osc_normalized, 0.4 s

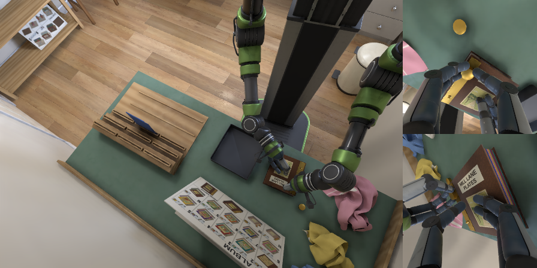R 424 49 59, 40 58 -71, -39 -59 -70, 13, tips 0 -16 146, 12 14 147, -12 14 147. L 476 114 54, 1 1 -100, 40 -92 -1, 11, tips 0 13 144, 12 -9 144, -12 -21 147. Base. Camera 677 -95 1011, -29 -23 -93, -36 92 -12

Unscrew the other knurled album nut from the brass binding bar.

[0.000, 0.000, 0.000, 0.000, 0.000, 0.000, 0.48, 0.000, 0.000, 0.000, 0.000, -0.002, -0.007, 0.000, 0.000, 0.000, -0.030, -0.009, -0.001, -0.015, 0.021, 0.009, 0.77, 0.000, 0.128, 0.056, 0.000, -0.027, 0.004, 0.000, -0.187, 0.081, 0.000, 0.000, 0.000]
